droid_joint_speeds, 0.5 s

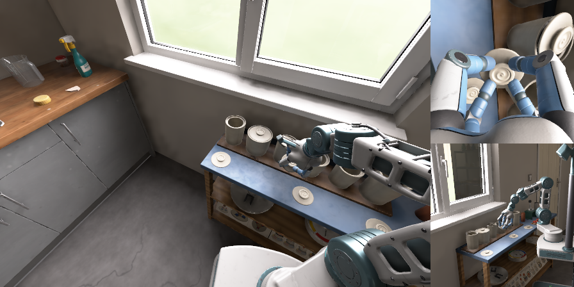R joints 53 -78 -11 134 9 35 80, 490 -27 885, 40 4 -92, 45 -88 15, 36, tips 0 -28 157, 26 0 157, 0 27 157, -29 0 157. Torso joints 472. Base. Camera 17 180 1443, 66 15 -74, 22 -97 0

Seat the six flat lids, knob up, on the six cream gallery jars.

[0.24, 0.49, 0.18, -0.44, -0.14, 0.45, -0.64, 0.87, 0.000, 0.000, 0.000, 0.000, 0.000, 0.000, 0.000, 0.000, 0.000, 0.000, 0.000, 0.000, 0.000, 0.000, 0.000, 0.000]
